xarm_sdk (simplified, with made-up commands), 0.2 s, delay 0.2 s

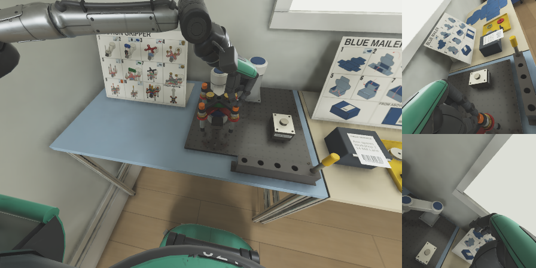R 479 -213 497, 0 0 -100, 100 0 0, 96, tips 15 -12 123, 21 106 124, 4 106 125, -13 107 122, -28 104 102. L 471 -12 203, 0 0 -100, -50 87 0, 0, tips 16 -40 124, 23 -51 126, 6 -44 66, -9 -41 59, -21 -41 53. Base. Head 11 45. Camera 141 15 477, 59 14 -80, 19 -98 -3
right.set_servo_cartesian([478.9, -213.2, 496.9, 180.0, 0.3, 90.0])
right.set_gripper_position(850)
right.move_thumb(14.9, -12.0, 123.1)
right.move_index(21.1, 105.6, 124.2)
right.move_middle(3.9, 106.3, 125.3)
right.move_ring(-12.5, 106.7, 121.6)
right.move_little(-28.1, 104.4, 102.2)
left.set_servo_cartesian([470.6, -12.4, 202.6, -179.8, 0.0, -150.2])
left.set_gripper_position(0)
left.move_thumb(16.0, -40.1, 124.0)
left.move_index(22.8, -50.8, 125.8)
left.move_middle(6.3, -44.0, 66.0)
left.move_ring(-9.5, -40.9, 59.0)
left.move_little(-21.2, -40.6, 53.4)
base.move(0.0, 0.0, 0.0)
head.move(11.1, 44.9)

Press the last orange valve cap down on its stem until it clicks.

right.set_servo_cartesian([477.9, -212.9, 497.7, 179.9, 0.3, 90.0])
left.set_servo_cartesian([468.4, -12.1, 205.0, -180.0, 0.0, -150.3])
left.move_thumb(17.2, -56.1, 117.9)
left.move_index(20.1, -35.4, 118.6)
left.move_middle(6.3, -45.0, 63.2)
left.move_ring(-10.1, -42.2, 56.1)
left.move_little(-21.3, -41.6, 51.2)
base.move(-0.1, 0.1, 0.0)
